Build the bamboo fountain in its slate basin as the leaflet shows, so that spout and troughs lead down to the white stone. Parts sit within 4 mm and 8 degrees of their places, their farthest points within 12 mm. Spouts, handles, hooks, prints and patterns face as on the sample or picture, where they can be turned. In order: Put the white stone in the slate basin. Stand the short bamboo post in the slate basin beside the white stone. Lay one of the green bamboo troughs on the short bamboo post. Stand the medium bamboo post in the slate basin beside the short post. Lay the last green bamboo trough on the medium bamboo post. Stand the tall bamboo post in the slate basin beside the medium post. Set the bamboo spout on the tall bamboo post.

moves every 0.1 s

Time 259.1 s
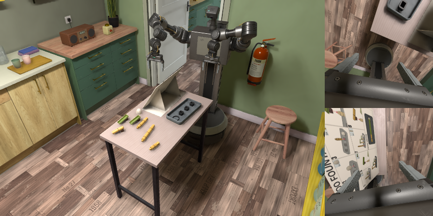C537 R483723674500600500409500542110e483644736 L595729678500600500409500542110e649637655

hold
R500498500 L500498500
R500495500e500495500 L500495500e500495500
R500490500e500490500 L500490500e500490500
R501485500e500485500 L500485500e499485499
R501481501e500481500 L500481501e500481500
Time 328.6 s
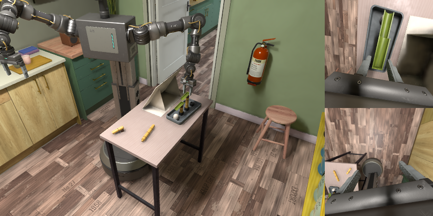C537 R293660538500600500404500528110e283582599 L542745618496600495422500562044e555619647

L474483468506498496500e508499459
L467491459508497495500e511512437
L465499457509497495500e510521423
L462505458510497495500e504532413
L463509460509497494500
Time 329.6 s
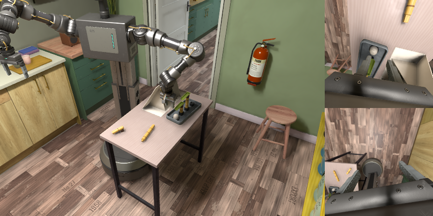C537 R293660538500600500404500528110e283582599 L507749580513596524415498553044e546646575

L461519464509497495500e449527439
L461519466509496494500e445523444
L461518465509496494500e441516448
L461518466509497495500e438516455
L460518464508497495500e434511459
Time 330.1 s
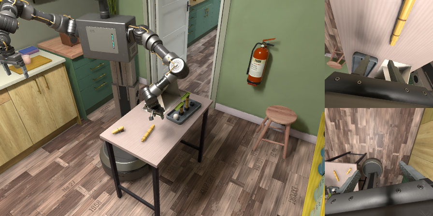C537 R293660538500600500404500528110e283582600 L490758564519590539412498548052e517657547

L462519466508497495500e432512466
L463520465508497495500e426513471
L466522468508497495500e425518480
L470522472507498495500
L478521480504498497500
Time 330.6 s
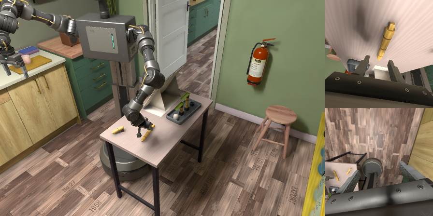C537 R293660538500600500404500528110e283582600 L470769546524580554409499542052e481666534

L487518488502499498500
L496511494
L499505497
L501501499
hold
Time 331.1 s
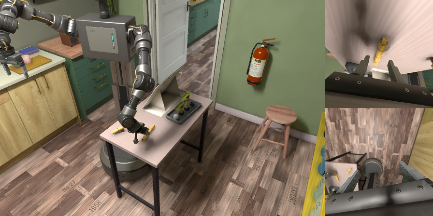C537 R293660538500600500404500528110e283582599 L466774542525579556409500541052e470672535

hold
hold
L500512500500500500494
L501523500500500500485
L500526501
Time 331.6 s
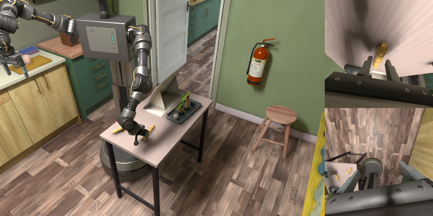C537 R293660538500600500404500528110e283582599 L466780542525579556409500541037e467676537

L500520500
L499511500
hold
hold
L501500500499500500463
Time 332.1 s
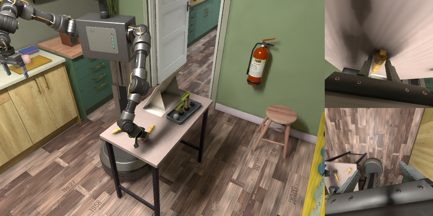C537 R293660538500600500404500528110e283582599 L466784542525579556409500542037e462681540

hold
L500500500500500500500
hold
hold
L500500500
hold
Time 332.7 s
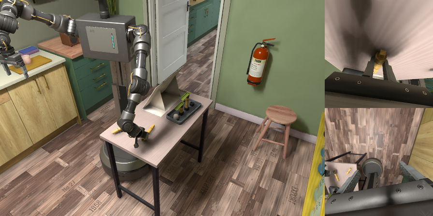C537 R293660538500600500404500528110e283582599 L466784542525579556409500542023e462681540

hold
L505489502500501501500
L511478503500502502500
L520471504499506507500
L526470507498509511500
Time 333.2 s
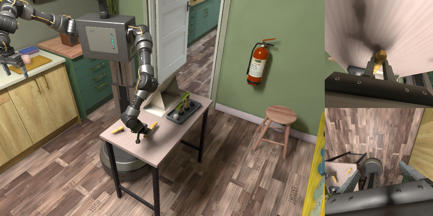C537 R293660538500600500404500528110e283582599 L471776543524581553412495547023e475673536

L531470509497511514500e570460499
L534471510497512515500e567461506
L535473512497512515500
L535474512497512515500
L536475513497512515500
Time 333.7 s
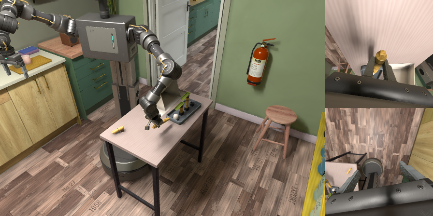C537 R293660538500600500404500528110e283582599 L487763548513589544426479563023e509654540

L536478515498512515500
L537479517498512515500e556482539
L537480519497511515500e554484545
L537482521497511515500e548483546
L536483523497512515500
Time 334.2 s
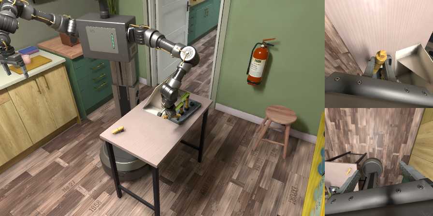C537 R293660538500600500404500528110e283582599 L506752557497592538448466578023e536644560

L534484524497512515500
L534484525497512515500
L534486526497512515500
L535487528496512514500
L534488529496512514500
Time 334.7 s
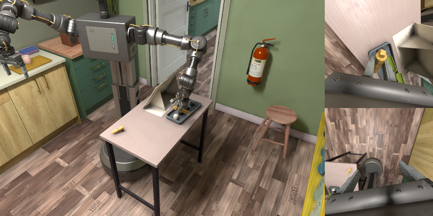C537 R293660538500600500404500528110e283582599 L525744571479592534478461590023e552638586

L533488530497512515500
L532489531497513515500
L532490531497513514500
L532490532497512515500
L531490533497512515500
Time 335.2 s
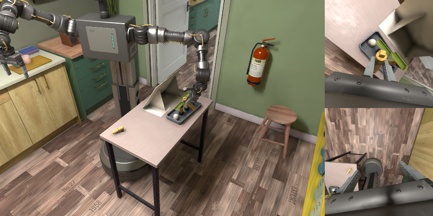C537 R293660538500600500404500528110e283582599 L539739585465587535505464593023e558634603

L530491535497512515500
L529492537496513515500
L527493539496513515500
L525495540497513514500
L521497542497512514500
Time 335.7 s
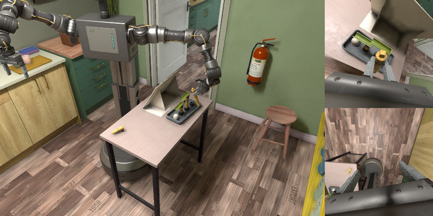C537 R293660538500600500404500528110e283582599 L555735607450577540536476590023e558632606

L516500543497512514500
L507504545497512515500e497503485
L500508547497513515500e496505484
L496510544497512513500e497509487
L496511539497510512500
